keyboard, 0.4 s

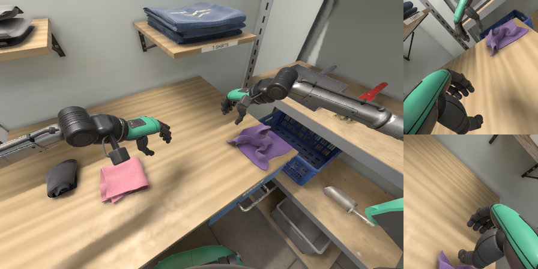R 118 374 434, -5 100 8, -59 -9 80, 47, tips 15 16 125, 21 77 125, 4 78 125, -13 78 121, -27 80 109. L -127 385 300, 12 98 13, -68 18 -71, 46, tips 15 -16 124, 21 -77 125, 4 -77 125, -13 -78 122, -27 -80 110. Base. Head -12 42. Camera 1319, 2 74 67, 100 -2 0

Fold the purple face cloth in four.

R> d45 f9 w23 e4 x3 thumb 0 3 -1 index 0 0 1 ring 0 -2 0 little 0 -2 0 L> d72 f4 w28 k1 q13 j1 x1 thumb 0 -2 0 index 0 -1 0
